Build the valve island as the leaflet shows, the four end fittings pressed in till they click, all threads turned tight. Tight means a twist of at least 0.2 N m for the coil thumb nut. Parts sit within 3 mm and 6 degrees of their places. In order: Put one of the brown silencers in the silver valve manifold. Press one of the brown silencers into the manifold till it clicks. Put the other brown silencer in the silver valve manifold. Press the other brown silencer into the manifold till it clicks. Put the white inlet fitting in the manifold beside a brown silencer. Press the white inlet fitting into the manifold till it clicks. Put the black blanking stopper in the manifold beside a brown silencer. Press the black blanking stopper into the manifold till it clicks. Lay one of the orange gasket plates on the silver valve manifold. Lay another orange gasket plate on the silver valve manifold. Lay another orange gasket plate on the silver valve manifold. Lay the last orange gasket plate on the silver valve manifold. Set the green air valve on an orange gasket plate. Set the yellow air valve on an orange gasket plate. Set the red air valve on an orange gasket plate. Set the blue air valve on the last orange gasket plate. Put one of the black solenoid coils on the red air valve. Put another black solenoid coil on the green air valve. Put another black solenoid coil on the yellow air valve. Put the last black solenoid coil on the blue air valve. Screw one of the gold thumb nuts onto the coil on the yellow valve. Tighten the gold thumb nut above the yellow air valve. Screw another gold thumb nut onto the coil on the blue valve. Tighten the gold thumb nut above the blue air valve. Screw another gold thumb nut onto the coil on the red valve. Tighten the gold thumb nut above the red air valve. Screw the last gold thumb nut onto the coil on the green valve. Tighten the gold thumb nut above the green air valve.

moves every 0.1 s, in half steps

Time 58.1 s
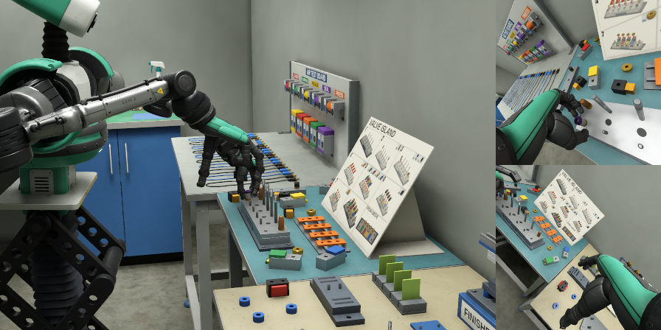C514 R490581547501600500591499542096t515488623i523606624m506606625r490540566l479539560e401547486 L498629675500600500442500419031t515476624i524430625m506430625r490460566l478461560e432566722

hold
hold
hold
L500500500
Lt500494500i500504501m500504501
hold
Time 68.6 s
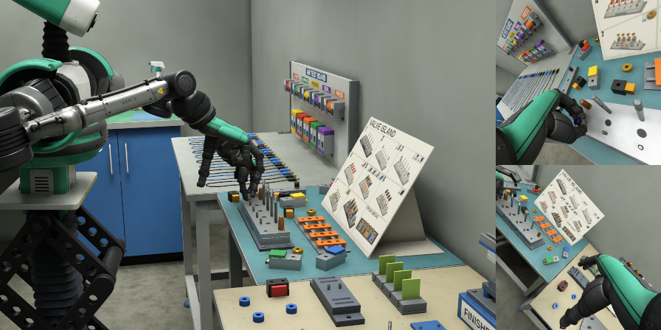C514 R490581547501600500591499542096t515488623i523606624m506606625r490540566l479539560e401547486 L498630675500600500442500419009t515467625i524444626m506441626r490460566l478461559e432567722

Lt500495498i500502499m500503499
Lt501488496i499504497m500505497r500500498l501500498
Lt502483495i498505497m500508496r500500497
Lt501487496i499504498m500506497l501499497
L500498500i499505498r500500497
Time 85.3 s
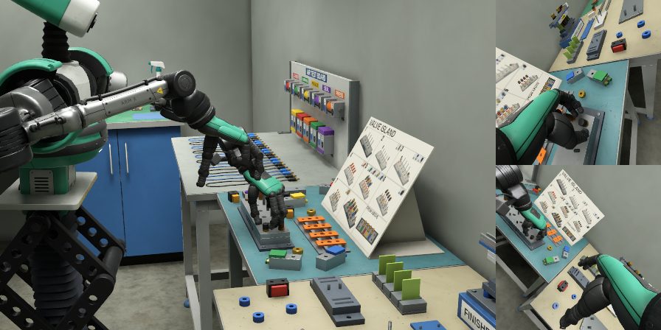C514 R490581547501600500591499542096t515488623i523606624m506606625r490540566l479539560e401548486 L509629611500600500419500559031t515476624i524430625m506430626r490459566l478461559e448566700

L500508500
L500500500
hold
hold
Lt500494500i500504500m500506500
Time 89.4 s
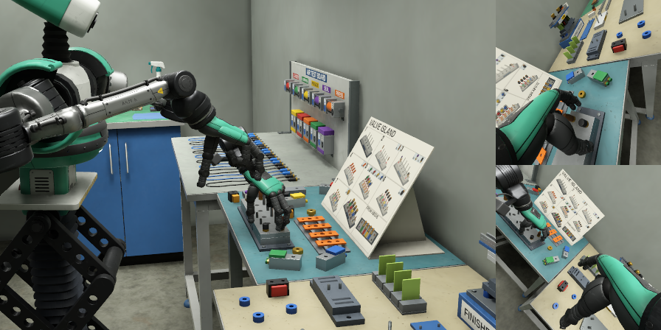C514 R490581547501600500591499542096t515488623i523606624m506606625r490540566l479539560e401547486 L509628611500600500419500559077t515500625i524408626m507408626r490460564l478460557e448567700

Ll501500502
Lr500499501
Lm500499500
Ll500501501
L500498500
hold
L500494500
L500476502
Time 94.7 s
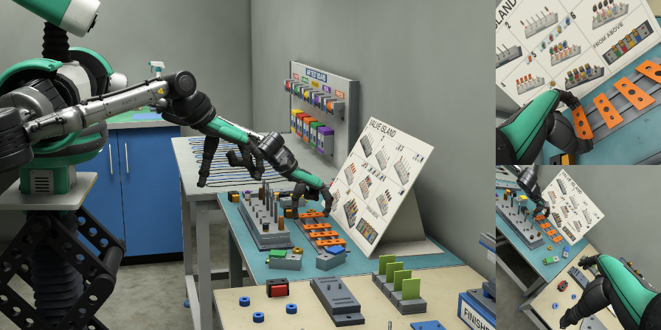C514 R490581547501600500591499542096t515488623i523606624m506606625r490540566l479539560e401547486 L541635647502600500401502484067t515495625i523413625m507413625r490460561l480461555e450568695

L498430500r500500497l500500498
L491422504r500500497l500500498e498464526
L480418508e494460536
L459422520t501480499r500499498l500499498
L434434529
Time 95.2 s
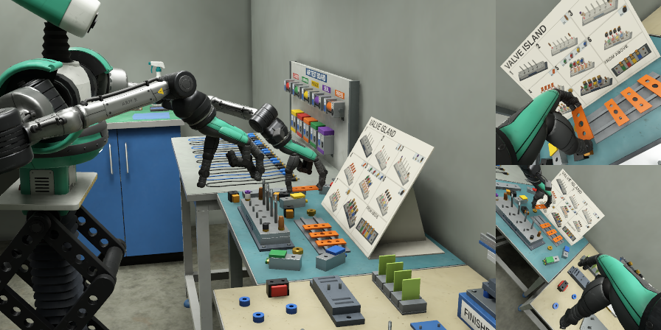C514 R490581547501600500591499542096t515488623i523606624m506606625r490540566l479539560e401548486 L535616650502600500401503484067t515495625i523414626m507414625r491459558l479460553e448560703

L414448539
L401464544t502480499r499499499l500499499
L394476547e434484580
L396482545e432482571
L414492537r500499499l500499499
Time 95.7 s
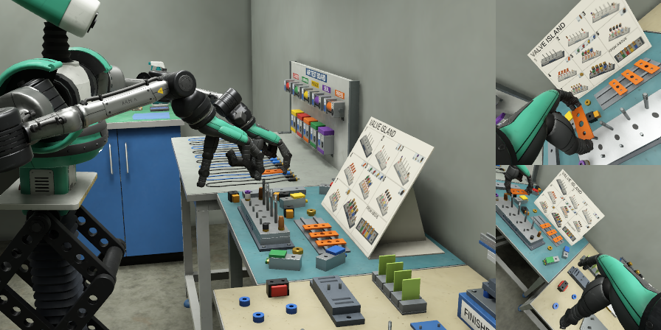C514 R490581547501600500591499542096t515488623i523606624m506606625r490540566l479539560e401547486 L513608660503600500401503484067t515495625i523413626m507414625r490458557l478459551e434556723

L441508526
L468516514
L489510506
hold
hold
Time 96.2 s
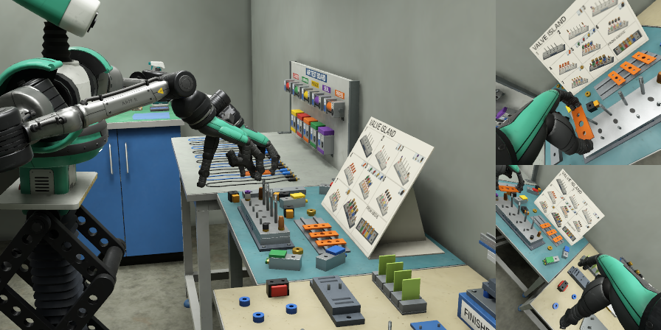C514 R490581547501600500591499542096t515488623i523606624m506606625r490540566l479539560e401547486 L505610664502600500401502484067t515495625i523413626m507414625r490458556l478458551e427556728

hold
hold
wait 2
L500506498498498502500
L498512498496498501500
L498518500496500501500
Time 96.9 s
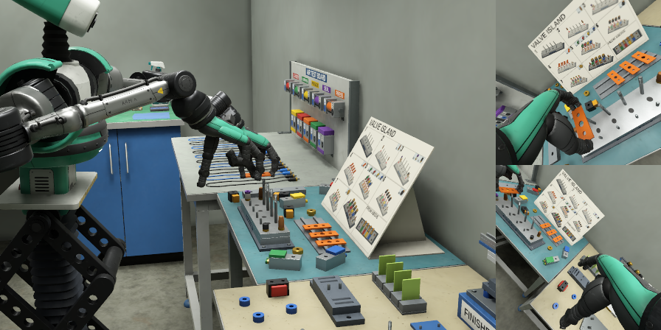C514 R490581547501600500591499542096t515488623i523606624m506606625r490540566l479539560e401547486 L505611663501600498401501484067t515495625i523413626m507414625r490458556l478458551e428556728

L500518500
L500516500
L500514500
L498514502497500495500
L497514503492500488500
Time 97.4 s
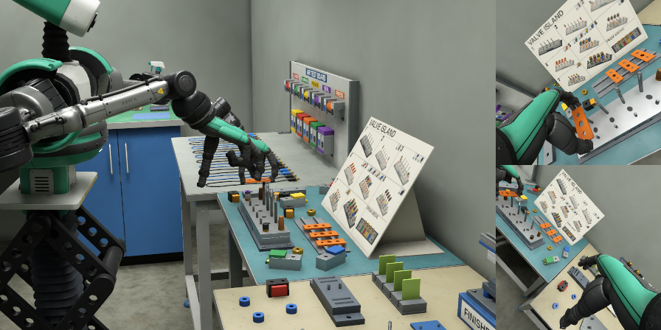C514 R490581547501600500591499542096t515488623i523606624m506606625r490540566l479539560e401547486 L505615663503600496401502484067t515495625i523413626m507414625r490458556l478458551e427558728

L495514505491500486500t500480499i500510500m499509499r500499500
L495514503491500486500
L496518501494500491500
L498520500497500497500
L500520500503500505500
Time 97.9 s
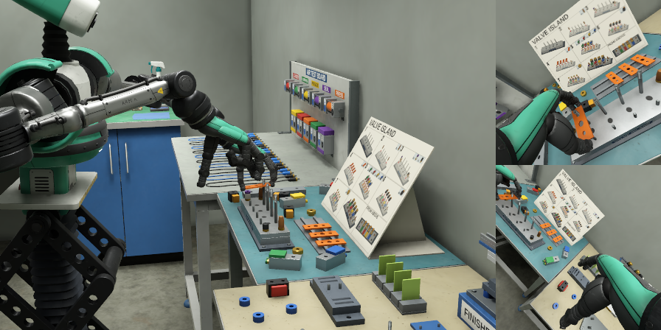C514 R490581547501600500591499542096t515488623i523606624m506606625r490540566l479539560e401547486 L505620663511599491402509484067t515495625i524413626m506413625r490457556l478458551e422560731

L502516498508500512500
L503514497509500514500
L503514497509500514500
L502520498
L500528500503500503500e512504490
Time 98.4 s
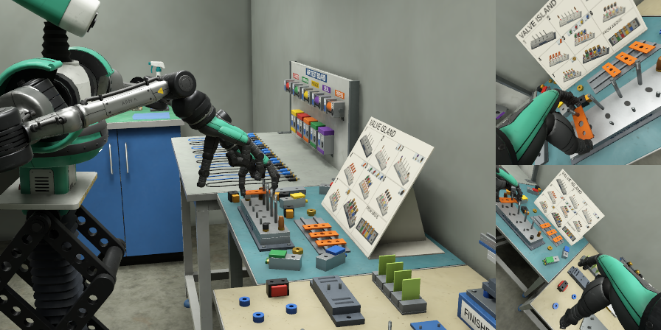C514 R490581547501600500591499542096t515488623i523606624m506606625r490540566l479539560e401547486 L505624663501600498401501484067t515495625i524413626m506413625r490457556l478458551e427561727

L500530500
L500522500
L500518500
L500518500
L500518500
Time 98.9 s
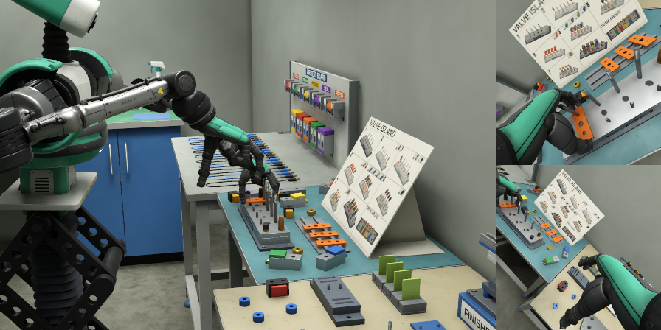C514 R490581547501600500591499542096t515488623i523606624m506606625r490540566l479539560e401548486 L505630663501600498401501484067t515495625i524413626m506413625r490457556l478458551e428563727

L500516500
hold
hold
L498500500
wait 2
L500500500t501490500i499505500m500505500
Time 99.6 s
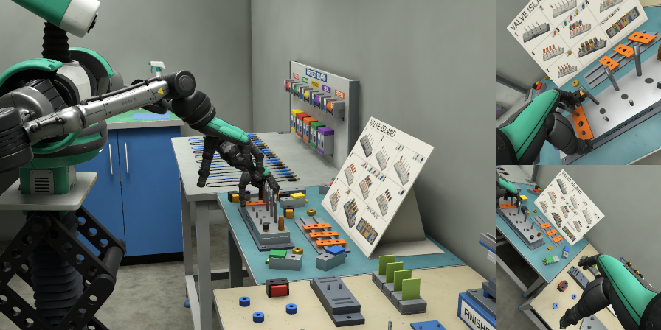C514 R490581547501600500591499542096t515488623i523606624m506606625r490540566l479539560e401548486 L505632663501600498401501484067t515495625i524413626m506413625r490457556l478458551e428564726

Lt500501500i500501500m500501500
Li500499500m500499500
Lt500501500i500498500m500498500
Lt500501500i500498500m500498500
Lt500502500i500497500m500497500
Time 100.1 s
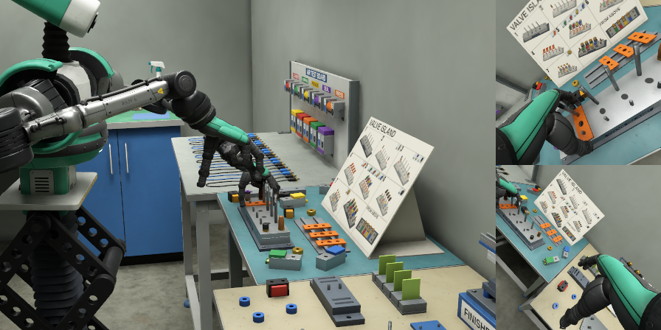C514 R490581547501600500591499542096t515488623i523606624m506606625r490540566l479539560e401548486 L505632663501600498401501484072t515498625i524411626m506411626r490457556l478458551e428564726

Lt500506500i500494500m500493500r500502503l500501503
Lt500504500r500503504
Li500496500r500502507l501502506
Ll500501503
Lr500500504
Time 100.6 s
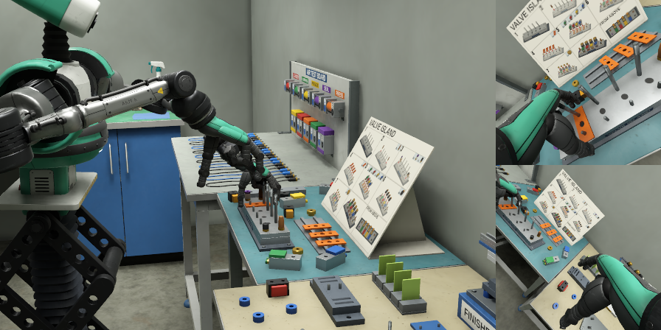C514 R490581547501600500591499542096t515488623i523606624m506606625r490540566l479539560e401548486 L505632663501600498401501484083t515502624i524404626m506404626r490460563l478460556e428564726

L500498500l500500502
Lr500500502
Lr500500502
Ll500500502
L500498500
L500486500l501500501
L500466500
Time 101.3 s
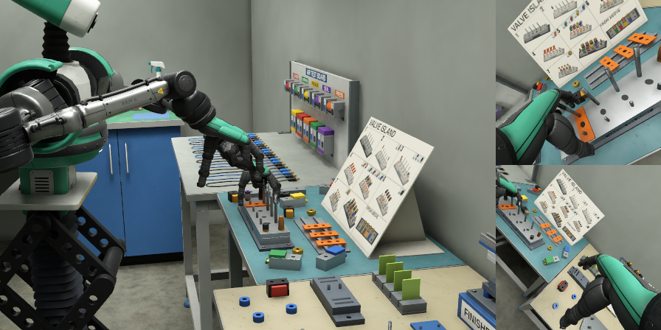C514 R490581547501600500591499542096t515488623i523606624m506606625r490540566l479539560e401548486 L505630663501600498401501484083t515502624i524404626m506404626r490460566l479461559e428564726

L503442497
L508428493
L525424481e525472487
L544434465
L567452445502500500500
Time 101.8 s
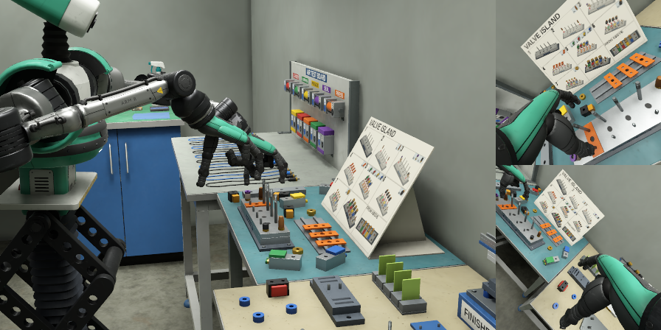C514 R489581547501600500591499542096t515488623i523606624m506606625r490540566l479539560e401547486 L509615659502600498401501484083t515502624i524404626m506404626r490460566l479460559e432558724

L582474432
L590490425
L592498424502500498500
L589506427e560500400
L586518431e551502396
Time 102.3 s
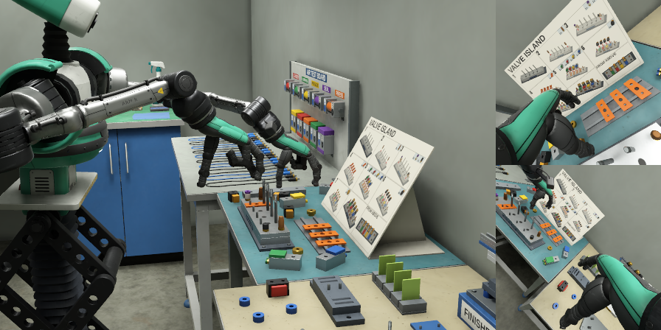C514 R490581547501600500591499542096t515488623i523606624m506606625r490540566l479539560e401547486 L531612641501600500401501484083t515502624i524404626m506404626r490460566l479460559e449559702

L572538442
L552562458
L529570478
L514564493
L504542499
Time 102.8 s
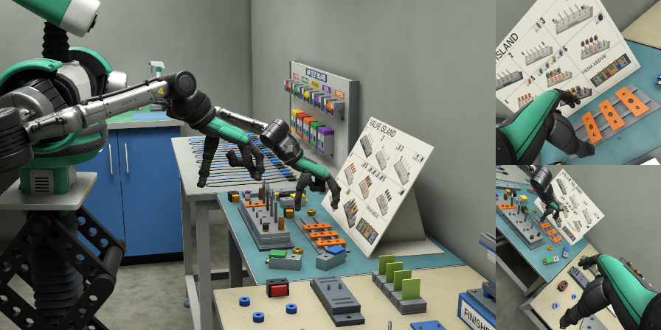C514 R490581547501600500591499542096t515488623i523606624m506606625r490540566l479539560e401547486 L543625632501600500401501484083t515502624i524404626m506404626r490460566l479460559e454564685

L500520502502500498500
hold
hold
L500500500
hold
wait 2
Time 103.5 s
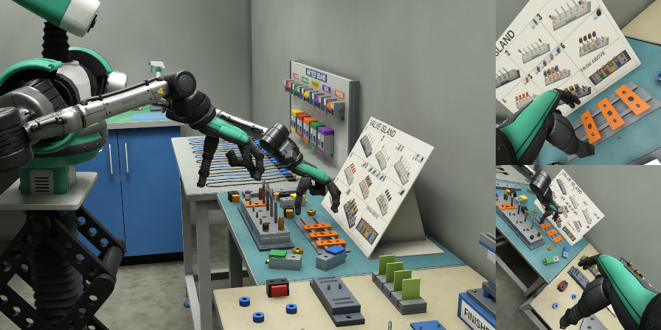C514 R490581547501600500591499542096t515488623i523606624m506606625r490540566l479539560e401547486 L543628632502600501401502484083t515502624i524404626m506404626r490460566l479460559e454565684

L502516502
L503534503498500498500
L503548503
L502546502
L502538502
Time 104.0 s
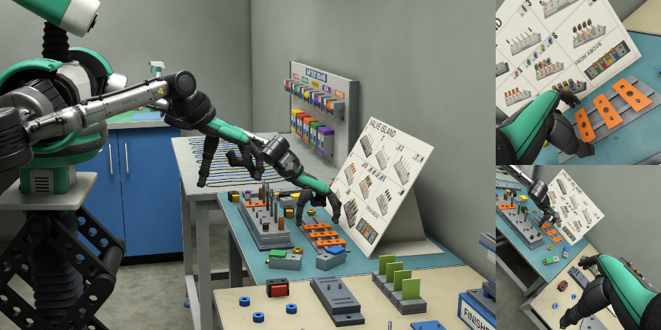C514 R490581547501600500591499542096t515488623i523606624m506606625r490540566l479539560e401547486 L544635632502600500401502484083t515502624i524404626m506404626r490460566l479460559e453569682

L500526502e500504492
L500512500
hold
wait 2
Lt500498500i500502500m500502500
Lt500496500i500504500m500505500
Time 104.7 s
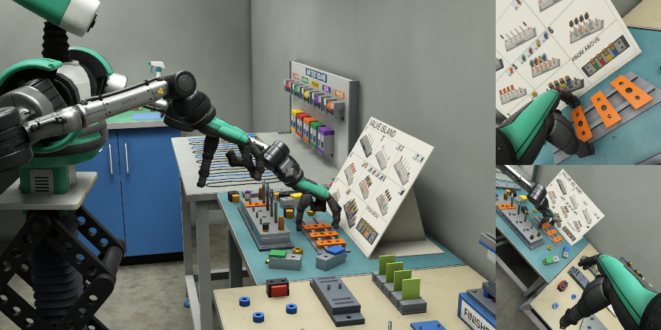C514 R490581547501600500591499542096t515488623i523606624m506606625r490540566l479539560e401547486 L544639632503600500401503484082t515502625i524405626m506404626r490460566l479460559e453569681

Lt500496500
Lt500496500i500504500m500505500
Lt500496500i500504500m500505500
Lt500496500i500504500m500505500
Lt500496500i500504500m500505500
Lt500501500i500504500m500499500
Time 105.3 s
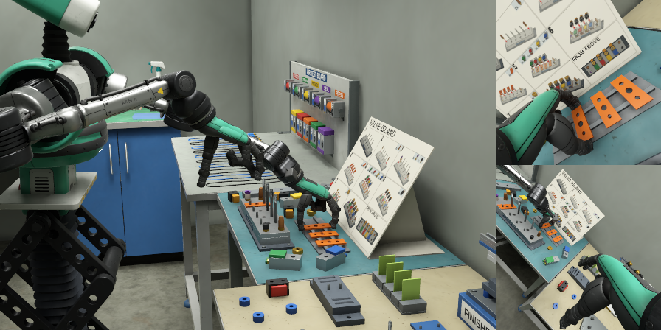C514 R490581547501600500591499542096t515488623i523606624m506606625r490540566l479539560e401547486 L544639632503600500401503484070t515496624i524411626m506412626r490460566l479460559e453569681

Lt500496500i500501500m500502499
Lt501487500i499503500m500505499r500500497l500500498
Lt501479499i499507500m500509499
Li499508500m500509499r500500497l500500497
L500496500t501480499i500510500m500511499r500500497
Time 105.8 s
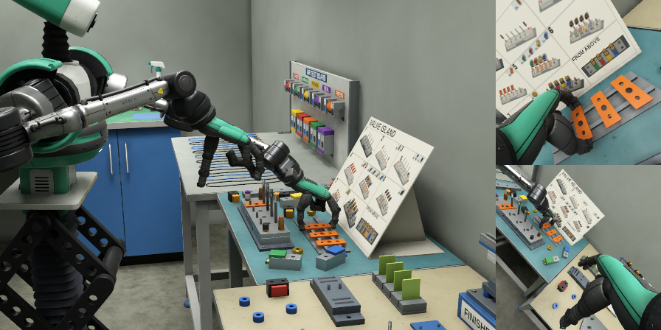C514 R490581547501600500591499542096t515488623i523606624m506606625r490540566l479539560e401547486 L544639632503600500401503484067t515494624i523412625m506412625r490460563l479460557e453569681

L498478500r500500497l501499498
L498454500t500480499r500500497l501499498
L498432500r500500497l500499498
L498422502
L486418507t501480499r500499497l500500498
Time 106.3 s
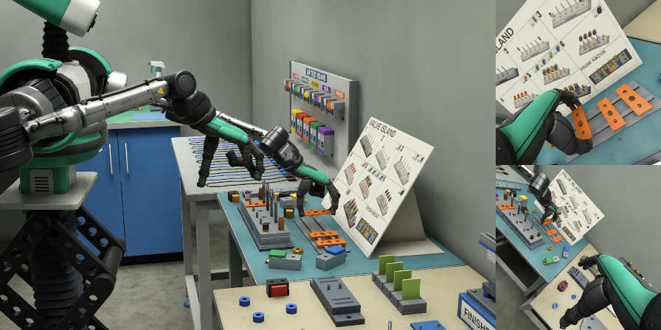C514 R490581547501600500591499542096t515488623i523606624m506606625r490540566l479539560e401547486 L543627632503600500401503484067t515494624i524412626m506413625r491460559l479459554e454565685

L470420514502500500500e498462547
L446428525503500503500l500499498
L425440537507500504500r499499499
L404458547507500504500
L395472549507500504500
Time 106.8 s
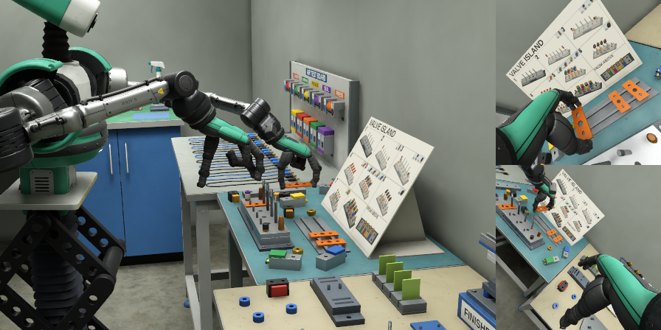C514 R490581547501600500591499542096t515488623i523606624m506606625r490540566l479539560e401547486 L529611640502600504401503484067t515494624i524412626m506413625r490458557l478458552e450558701

L395480549507500504500i499510500r500499499l500500499e457484577
L404486545509500504500e459482565
L427498534
L455514521
L479514510502498502500
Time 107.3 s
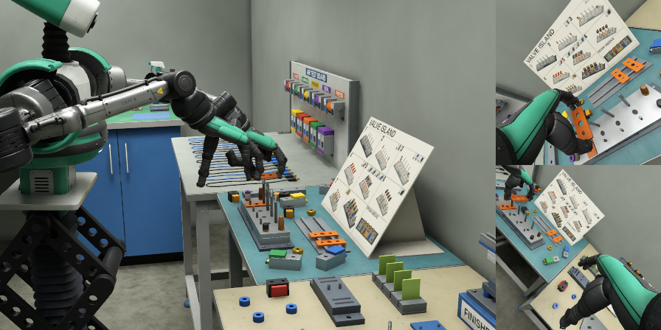C514 R490581547501600500591499542096t515488623i523606624m506606625r490540566l479539560e401548486 L509608649501600509401503484067t515494624i524412626m506413625r490457556l478458551e441556716

L493508505
L498502500502500502500
hold
hold
L500498500
hold
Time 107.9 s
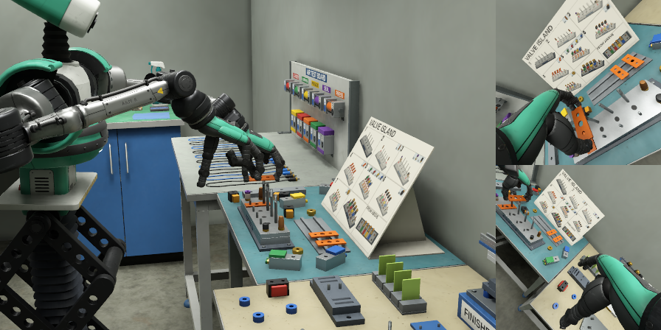C514 R490581547501600500591499542096t515488623i523606624m506606625r490540566l479539560e401548486 L507610650500599510401501484067t515494624i524412626m506413625r490457556l478458551e440556716

hold
hold
L498506500498500500500
L498512500496500499500
L498516500496500499500
L500516500
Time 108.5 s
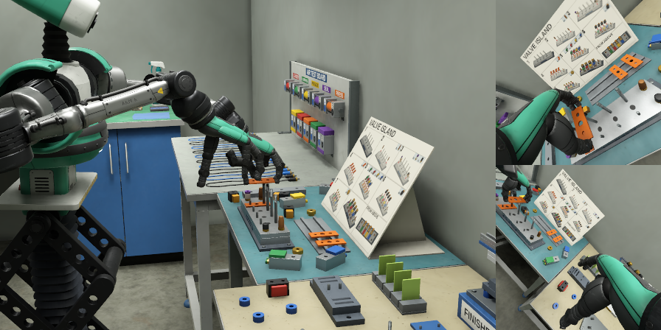C514 R490581547501600500591499542096t515488623i523606624m506606625r490540566l479539560e401548486 L507612650500600508401502484067t515494624i524412626m506413625r490457556l478458551e440557717

L500516500
L498516500500500498500
L498514500501500494500
L496514499500500490500
L496514499501500488500
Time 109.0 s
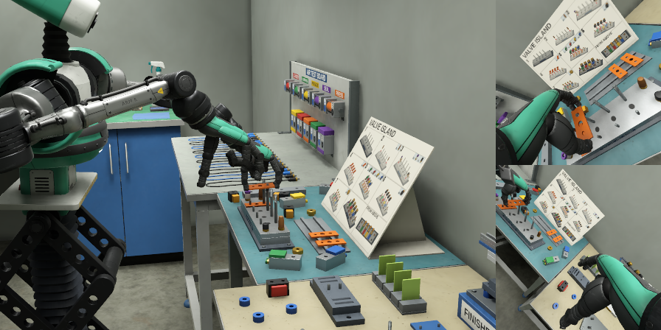C514 R490581547501600500591499542096t515488623i523606624m506606625r490540566l479539560e401548486 L507616650505600508401506484067t515494624i524412626m506413625r490457556l478458551e439559717

L496514499501500488500
L498516500
L498518500
L500518500499500504500
L502516500500500510500
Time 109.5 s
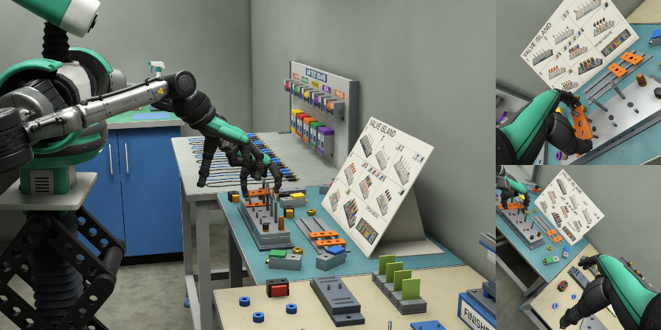C514 R490581547501600500591499542096t515488623i523606624m506606625r490540566l479539560e401548486 L507620650507599508402509484067t515494624i524412626m506413625r490457556l478458551e438562717

L502514500499500512500
L504516501499500512500
L502522500e506500493
L502528500
L500528500
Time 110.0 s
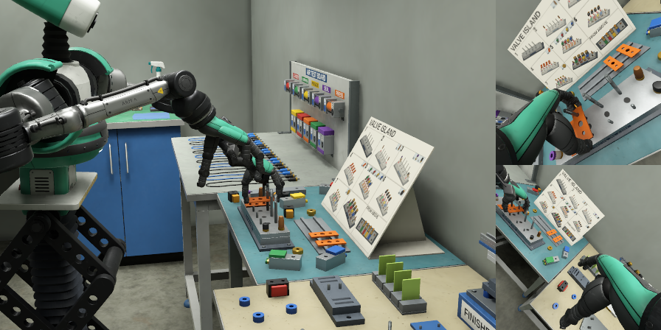C514 R490581547501600500591499542096t515488623i523606624m506606625r490540566l479539560e401548486 L507626650501600508401502484067t515494624i524412626m506413625r490457556l478458551e439562716

L500524500
L498520500
L498518500
L500518500
L500516500
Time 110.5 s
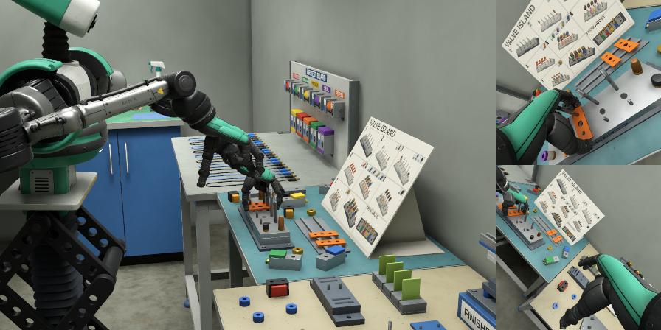C514 R490581547501600500591499542096t515488623i523606624m506606625r490540566l479539560e401548486 L507631650501600508401502484067t515494624i524413626m506413625r490457556l478458551e439565715

L500510500
hold
hold
Lt502485500i499507500m500508499
Lt501495500i500502500m500503500
Lt500501500i500499500m500499500
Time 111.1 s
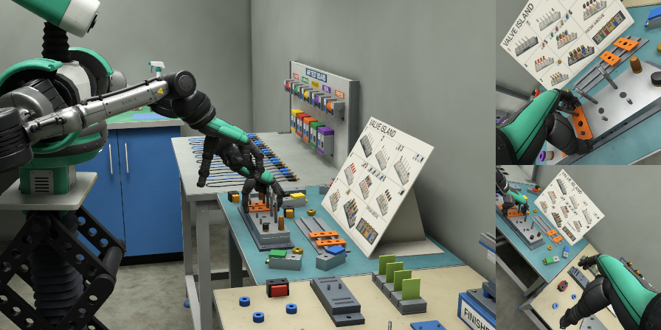C514 R490581547501600500591499542096t515488623i523606624m506606625r490540566l479539560e401548486 L507632650501600508401502484068t515495624i524412626m506413625r490457556l478458551e439565715

Lt500501500
Lt500501500i500498500m500498500
Lt500502500i500497500m500497500
Lt500505500i500494500m500494500r500501502l500501501
Lt500506500m500494500r500503503
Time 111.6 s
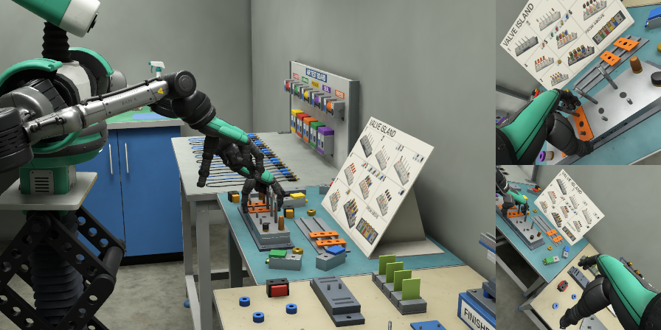C514 R490581547501600500591499542096t515488623i523606624m506606625r490540566l479539560e401548486 L507632650501600508401502484076t515499624i524408626m506408625r490458556l478458551e439565715

Lt500504500r500502506l501502505
Lt500501500r500501504l501501504
Li500499500r500500503l501502504
Lr500500502l500501504
L500498500r500500502l500500504
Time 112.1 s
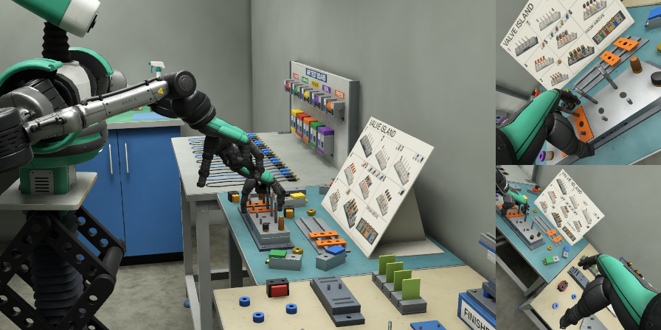C514 R490581547501600500591499542096t515488623i523606624m506606625r490540566l479539560e401548486 L507632650501600508401502484083t515503624i524404626m506404625r490460562l479461557e439565715

Lr500500502
Lr500500502
Lr500500502
L500494500r500500502
L500478500
L500458500
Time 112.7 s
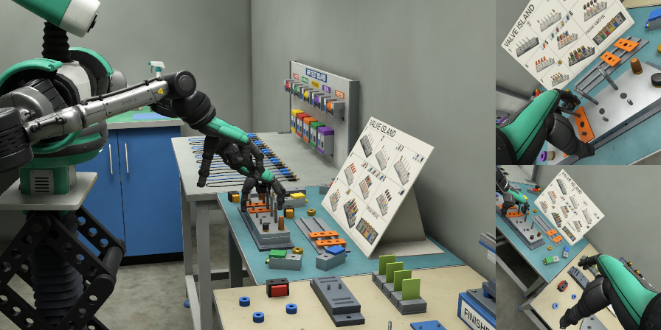C514 R490581547501600500591499542096t515488623i523606624m506606625r490540566l479539560e401548486 L507630650501600508401502484083t515503624i524404626m506404625r490460566l478461559e439565715

L500442498
L505432495e508468502
L520430484
L537434471498500502500
L558456451496500501500
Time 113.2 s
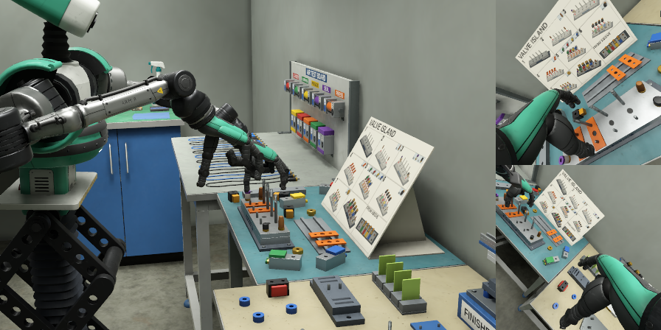C514 R490581547501600500591499542096t515488623i523606624m506606625r490540566l479539560e401547486 L511615647501600508401502484083t515503624i524404626m506404625r490460566l478461559e442558713

L572476440496500499500
L580492431496500499500
L585496430494500499500e543500413
L585500428495500497500e541496404
L585504430495500497500
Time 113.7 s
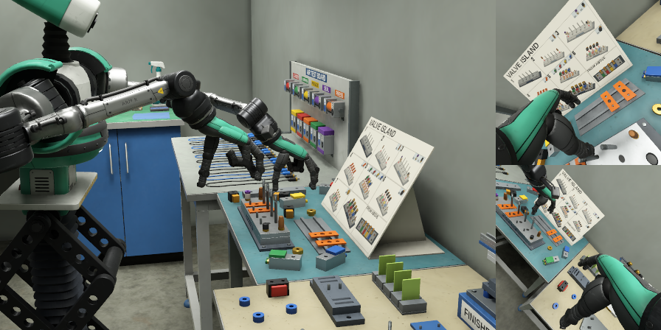C514 R490581547501600500591499542096t515488623i523606624m506606625r490540566l479539560e401547486 L528611632500600504401501484083t515503624i524404626m506404625r490460566l478461559e453558693

L577518437
L567536445497500497500
L548556459497500497500
L532566476
L514564491
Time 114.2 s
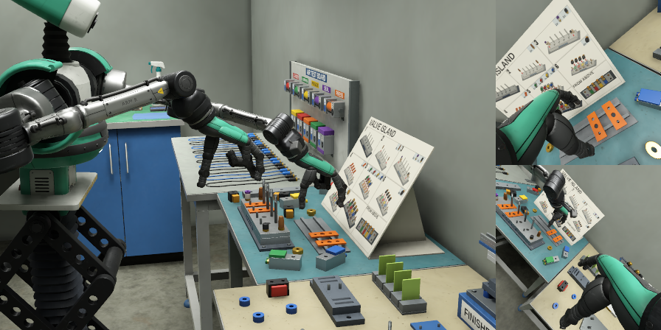C514 R490581547501600500591499542096t515488623i523606624m506606625r490540566l479539560e401548486 L545621618501600501401501484083t515503624i524404626m506404625r490460566l478461559e456562670

L507550497
L502528500
hold
hold
hold
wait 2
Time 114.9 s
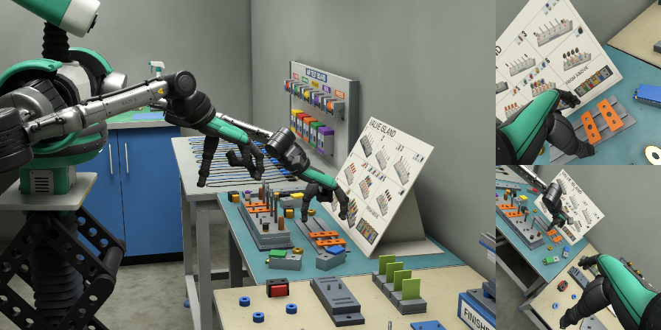C514 R490581547501600500591499542096t515488623i523606624m506606625r490540566l479539560e401548486 L546628617502600501401502484083t515503624i524404626m506404625r490460566l478461559e456565667

hold
L500518502
L499534504498500500500
L500546502
L502544502
L500538500
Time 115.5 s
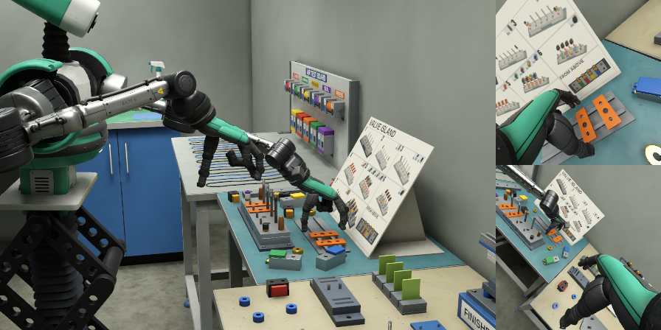C514 R490581547501600500591499542096t515488623i523606624m506606625r490540566l479539560e401548486 L546635618502600500401502484083t515503624i524404626m506404625r490460566l478461559e454568665

L500526500
L500512500500500498500
L500504502
hold
hold
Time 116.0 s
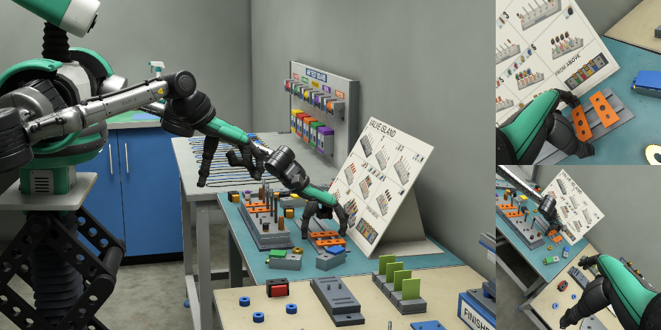C514 R490581547501600500591499542096t515488623i523606624m506606625r490540566l479539560e401548486 L546639618502600500401502484083t515503624i524404626m506404625r490460566l478461559e454570664

hold
Lt500495500i500504500m500505500
hold
Lt500495500i500504500m500505500
Lt500495500i500504500m500505500
Lt500495500i500504500m500505500
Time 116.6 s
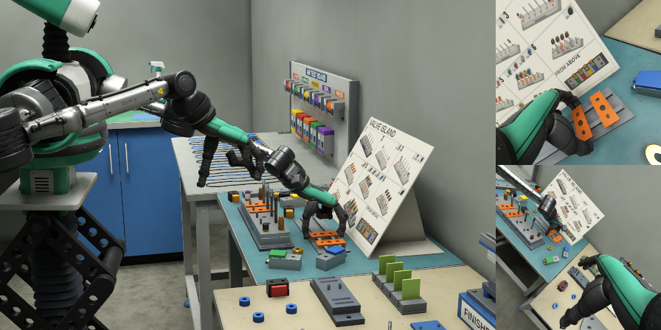C514 R490581547501600500591499542096t515488623i523606624m506606625r490540566l479539560e401548486 L546639618502600500401502484072t515497624i524409626m506410625r490460566l478461559e454570664

Lt500495500i500504500m500505500
Lt500501500i500499500m500499500
Lt500493500i500502500m500503499r500500499
Lt501485500i499506500m500506499r500500497l501500497
Lt501479499i499510500m500510499
